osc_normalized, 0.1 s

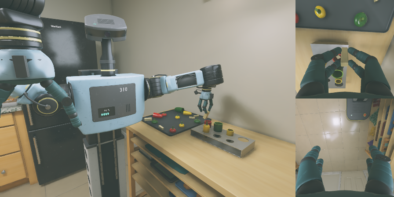R 382 -250 1219, 0 0 -100, 0 100 0, 112, tips 19 -66 131, 19 66 131, -19 66 131, -19 -66 131. L 80 649 1004, -1 2 -100, -9 100 2, 13, tips 19 15 131, 19 -15 131, -19 -17 131, -19 16 132. Base. Camera 717 -216 1330, -82 52 -23, 54 84 -1

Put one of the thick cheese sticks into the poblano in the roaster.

[0.000, 0.000, 0.000, 0.000, 0.000, 0.000, -1.00, 0.000, 0.000, 0.000, 0.000, 0.000, 0.000, 0.000, 0.000, 0.000, 0.000, 0.000, 0.000, 0.132, -0.025, 0.028, 0.010, -0.119, 0.006, 0.76, 0.000, 0.000, 0.000, 0.000, 0.000, 0.000, 0.000, 0.000, 0.000, 0.000, -0.008, -0.008, 0.000, 0.000, 0.000]
